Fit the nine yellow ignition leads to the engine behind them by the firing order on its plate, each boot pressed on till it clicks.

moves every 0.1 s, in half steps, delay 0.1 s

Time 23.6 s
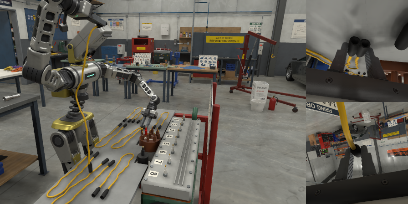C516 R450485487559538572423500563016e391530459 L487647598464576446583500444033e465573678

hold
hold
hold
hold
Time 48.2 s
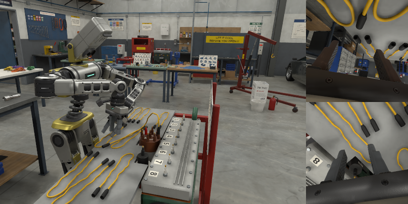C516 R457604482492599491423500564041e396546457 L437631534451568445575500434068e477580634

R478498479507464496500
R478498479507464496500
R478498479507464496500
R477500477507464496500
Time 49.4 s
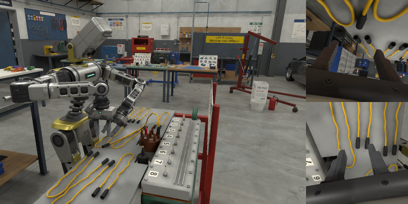C516 R447604473500600500401500516041e378550454 L437631534451568445575500434068e477580634

L497514497498500501480
L490536488e492518488
L486554485499500502482e488528480
L486558485
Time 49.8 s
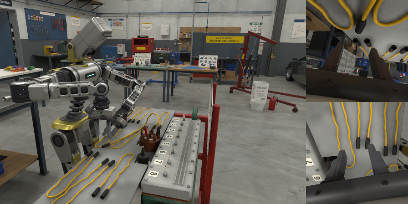C516 R448604473500600500401500516041e378550454 L436638532451567444575500434032e475584632

L489554489
L495544495
L499528498
L500512500
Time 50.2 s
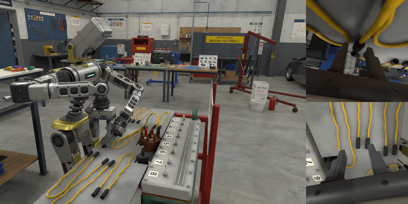C516 R448604473500600500401500516041e378550454 L434646531450566444575500434033e473589630

L500510500499500498467
hold
hold
hold
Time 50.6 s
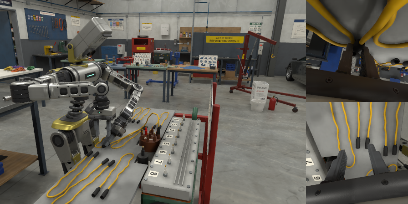C516 R447604473500600500401500516041e378550454 L434646531450565443575500434016e472590630

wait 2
L507496496
L510486493
L513492486
L511506487
L506510492
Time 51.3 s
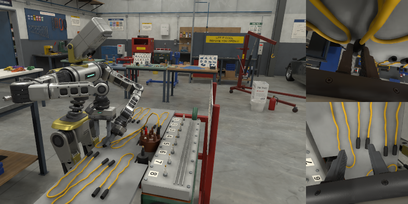C516 R448604473500600500401500516041e378550454 L436645529451566444575499434016e472589628

hold
hold
L500500500500500500510
L500500500500500500509
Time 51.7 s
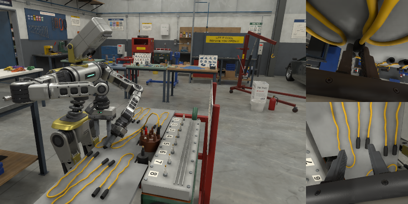C516 R448604473500600500401500516041e378550454 L436646528451566443575499434021e472590628

hold
L502504501501500502500
L503510503499500502475
L503510503
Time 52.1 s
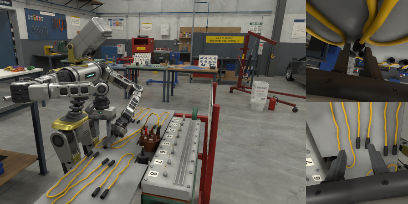C516 R448604473500600500401500516041e378550454 L437647528450565443575500434016e472591628

L503508503
hold
hold
hold
L503494495
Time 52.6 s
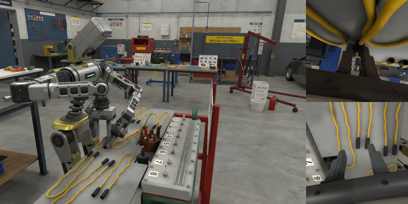C516 R447604473500600500401500516041e378550454 L437647528450564443575500434016e471591629

L503482487
L499480467
L496492455
R500500500 L495508460
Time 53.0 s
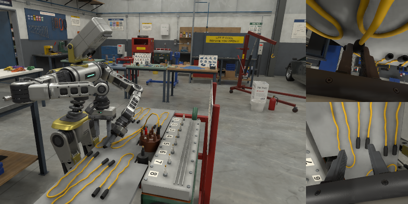C516 R448604473500600500401500516041e378550454 L437644522450565443575500434016e471590623

L499518473
L501514487
hold
hold
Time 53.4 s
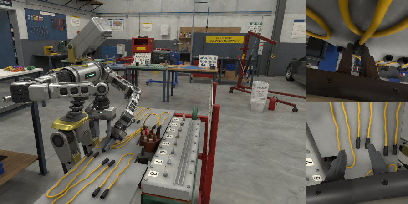C516 R448604473500600500401500516041e378550454 L436646519450565443575500434016e469592619

hold
L500500500500500500510
L500500500500500500509
hold
hold
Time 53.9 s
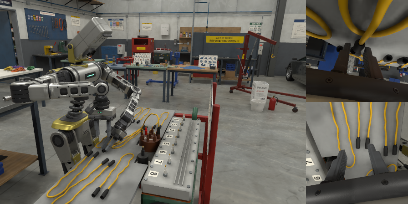C516 R448604473500600500401500516041e378550454 L436646519450565443575500434025e469592619

L501502502
L503506503
L503508503500500500475
hold
L501504502500500500500
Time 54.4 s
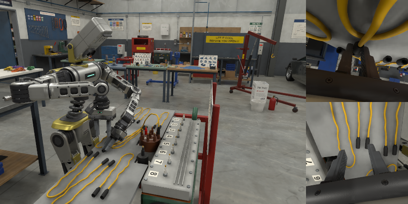C516 R448604473500600500401500516041e378550454 L437647519450565443575500434017e469592620

hold
hold
hold
L501476502e513478501
L504446501e523458500
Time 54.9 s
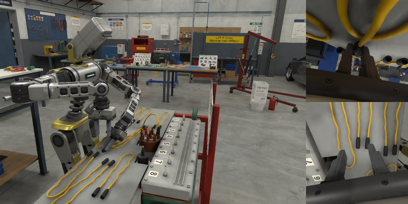C516 R448604473500600500401500516041e378550454 L437647519450565443575500434017e470591620

L517422501507506494500e529440494
L531418506513512488500e527432486
L544424508518518483500e523428477
L553436510519522480500e515430471
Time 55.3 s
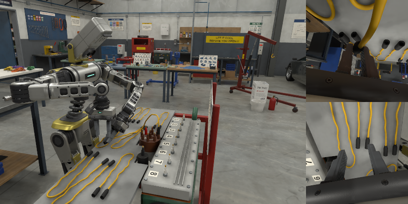C516 R448604473500600500401500516041e378550454 L442631520451572450571499430017e476577618

L557446511521522478500e509430464
L557450511520522476500
L557454511518522474500
L559460511518522474500
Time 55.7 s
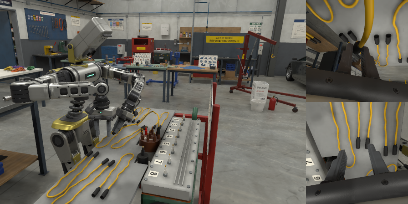C516 R448604473500600500401500516041e378550454 L454619523458585469558500419017e477563611

L560468512518522474500
L560472512515522473500
L559478511513522472500
L559484511513522472500
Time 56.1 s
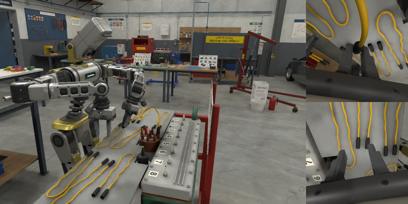C516 R448604473500600500401500516041e378550454 L467612525472595486544499410017e475554604

L559490511512520470500
L559494511510520470500
L559498511510522470500e489476484
L559500511508522469500e492474488
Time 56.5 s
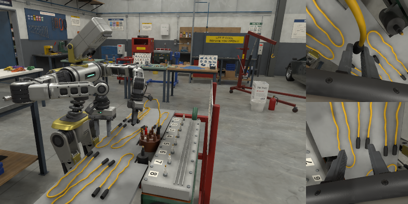C516 R448604473500600500401500516041e378550454 L480610528492600497529499404017e472549600

L558500509506522469500
L559502511506522469500
L559502511506522469500
L559504511503522468500
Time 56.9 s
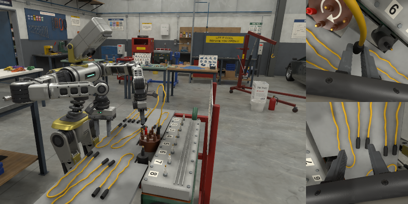C516 R448604473500600500401500516041e378550454 L492610530515599502513500401017e472545599

L559504511502522468500
L558504509500522469500
L558504509498522469500
L558504509498522469500e508488521
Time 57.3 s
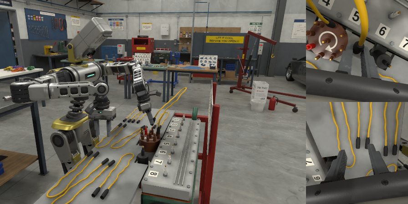C516 R448604473500600500401500516041e378550454 L505611532538593498496499400017e474544603

L558506509498520469500
L558510509496520470500
L560526506495518474500
L561542502496516478500
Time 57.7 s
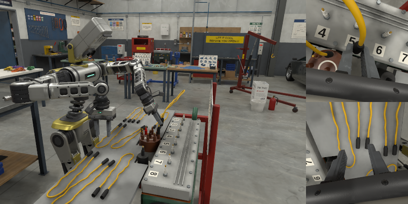C516 R448604473500600500401500516041e378550454 L518613534556582488481499402017e475545607

L559550494
L553546487499502496500
L548530487
L542516488
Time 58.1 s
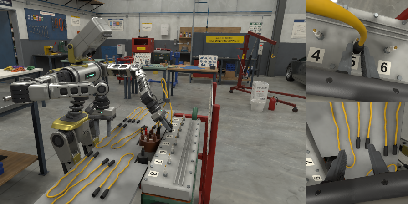C516 R448604473500600500401500516041e378550454 L530623532561577485476500403017e475555604

L527506492
hold
hold
hold
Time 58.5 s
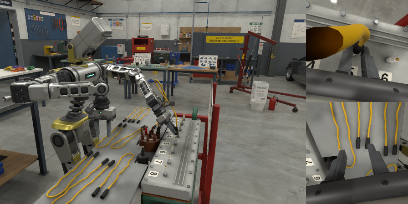C516 R448604473500600500401500516041e378550454 L535624531561577484476500403017e473557602

hold
hold
hold
hold
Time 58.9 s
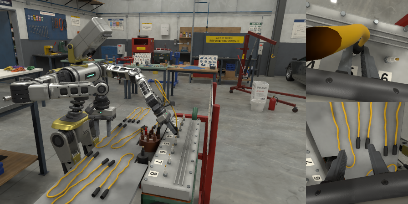C516 R448604473500600500401500516041e378550454 L535624531561577484476500403017e473557602

hold
hold
hold
hold
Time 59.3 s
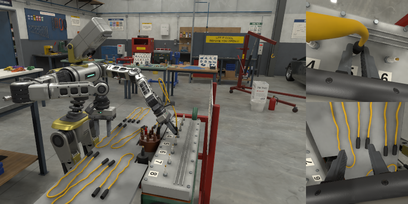C516 R448604473500600500401500516041e378550454 L535624531561577484476500403017e473557602

hold
hold
L500508500
L501516502e498506499
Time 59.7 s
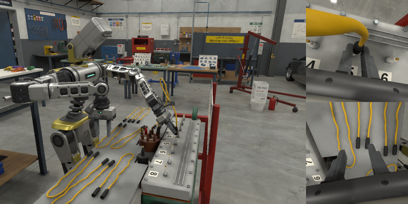C516 R448604473500600500401500516041e378550454 L535625531561577484476500403017e473558602

L500520500e495506497
L500520500e495508497
L498518501
L500516500
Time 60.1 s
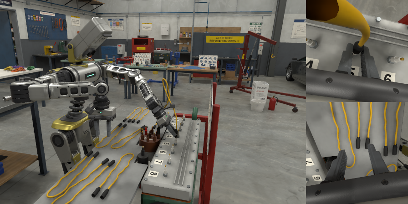C516 R448604473500600500401500516041e378550454 L535629531561577484476500403017e473560601

L499514498
L500514500
L498512501
hold
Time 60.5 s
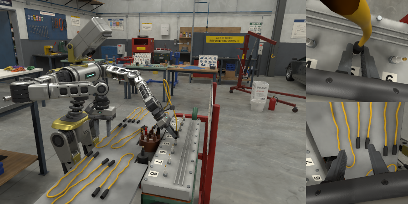C516 R447604473500600500401500516041e378550454 L535630531562577484476500403017e472561600

hold
hold
hold
hold
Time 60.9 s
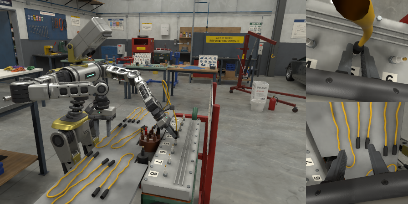C516 R447604473500600500401500516041e378550454 L535630531562577484476500403017e472561600

L498528501
L498542501
L498548501
L498556501
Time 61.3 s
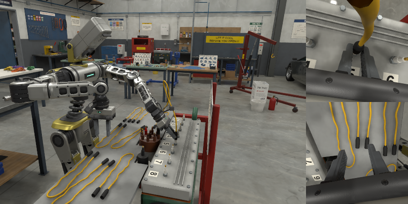C516 R447603473501600500401501516041e378550454 L535632531564575484476500403017e471563599

L499560502502502508500
L497558503
L497554503e492538500
L497550503e493534498
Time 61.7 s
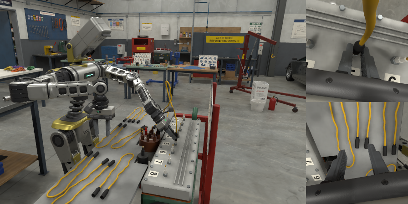C516 R447603473501600500401501516041e378550454 L535633531565574483475500403016e471565599

L497536503
L497518503
L497504503
L499490502
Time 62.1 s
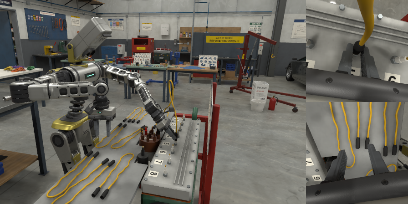C516 R448604473500600500401500516041e378550454 L535633531563576483475500403016e472564601

L499488502
hold
hold
hold
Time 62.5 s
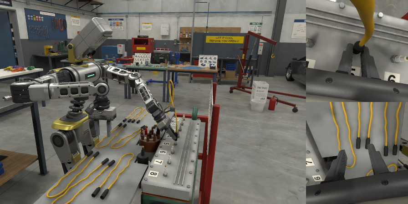C516 R448604473500600500401500516041e378550454 L535633531561577484475500403016e472564601

hold
hold
hold
hold
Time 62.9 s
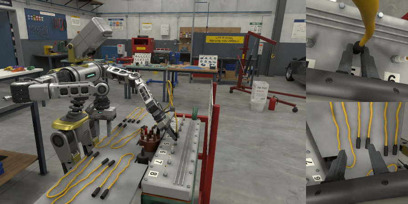C516 R448604473500600500401500516041e378550454 L535633531561578484475500403016e472564601

L499488502499498498511
hold
hold
hold
L498498501
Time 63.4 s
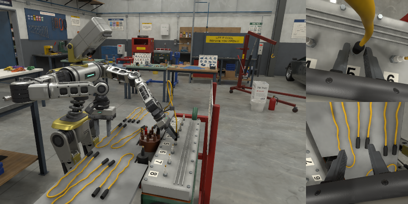C516 R447604473500600500401500516041e378550454 L535632531562577484475500403027e473563601

L483484505
L467466509
L454448513e519444532
Re500494500 L444436516e514434536
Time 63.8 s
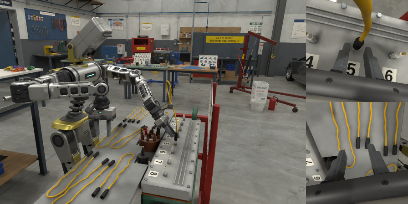C516 R448604473500600500401500516041e378550454 L530627532562577484475499403027e476556606

L436428518501500502500e512434536
L435426520501504504503e509436539
L437446528503512512500e509448547
L442474537507520519500e509462556
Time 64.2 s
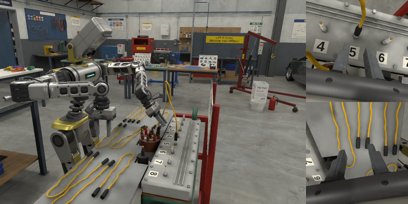C516 R448604473500600500401500516041e378549454 L517611536560578483473499404030e478543615

L449496541509524525500
L455506540511526526505
L459510538511528524500
L457512541513528523500
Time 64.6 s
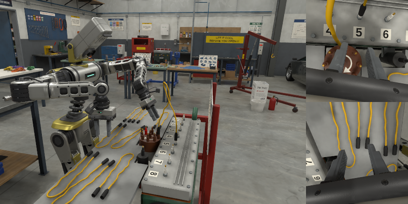C516 R448604473500600500401500516041e378549454 L506610545543588479456500410035e480540627

L457512541513526523500
L459510540515526523503
L459510540516526520500
L457510541516526520500e500496521
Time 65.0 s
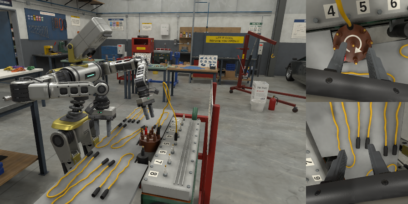C516 R448604473500600500401500516041e378549454 L497612554523596482439499421038e481541634

L457510541518526520500
L459508540519526517500
L459508540519526517500
L459508540521526517503
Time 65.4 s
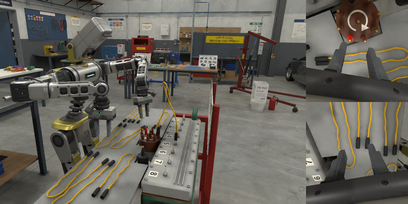C516 R448604473500600500401500516041e378549454 L488614563507599492425500434038e480541637

L457508541521526515500
L457508541521526515500
L460508542523526514500
L460510542524526512500
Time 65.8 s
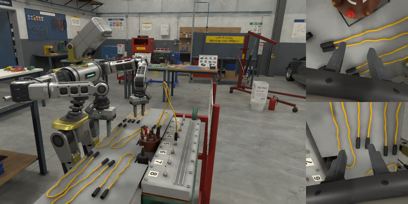C516 R448604473500600500401500516041e378549454 L479616572495600507413499450041e481542637

L459510540524526510500e499496482
L459508540525526509503
L460506542525526508500
L460508542525526508500
